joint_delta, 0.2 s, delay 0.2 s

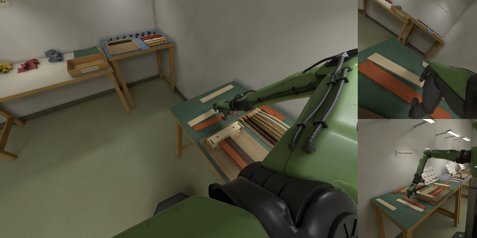R joints -52 113 99 -7 110, 468 -446 51, 0 0 -100, 100 6 0, 30, tips 16 16 107, 16 79 108, 6 44 74, -10 40 66. Torso joints 731. Base. Head -23 52. Camera 120 -30 620, 57 -24 -78, -39 -92 0

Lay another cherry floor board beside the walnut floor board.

R500498500500498499t500500500i500500500m500500500r500501500 T472 B500500500
